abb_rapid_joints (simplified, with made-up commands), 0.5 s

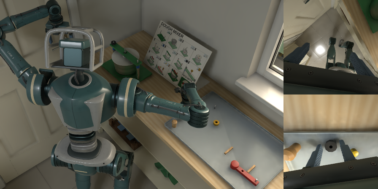R joints 72 108 -96 121 -98 68 -49, 248 -485 843, 0 -1 -100, 89 -46 1, 47. L joints 151 47 -119 108 132 -97 53, 357 218 1177, 0 0 -100, 0 -100 0, 110. Torso joints 370. Base. Camera -905 -449 2203, 68 13 -73, 17 -98 -1
T_ROB_R: MoveAbsJ [72.4,108.4,-96.0,120.8,-97.5,67.6,-48.9], v10, fine, tool0;
T_ROB_R: g_MoveTo 46.7;
T_ROB_L: MoveAbsJ [150.9,47.5,-119.2,108.4,131.9,-97.0,53.0], v10, fine, tool0;
T_ROB_L: g_MoveTo 110.0;
Set_torso [370.4];
Set_base [0.0,0.0,0.0];

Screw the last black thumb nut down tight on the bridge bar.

T_ROB_R: MoveAbsJ [72.1,108.1,-96.4,120.5,-97.7,67.0,-48.7], v10, fine, tool0;
T_ROB_R: g_MoveTo 6.7;
Set_base [0.2,0.1,0.0];
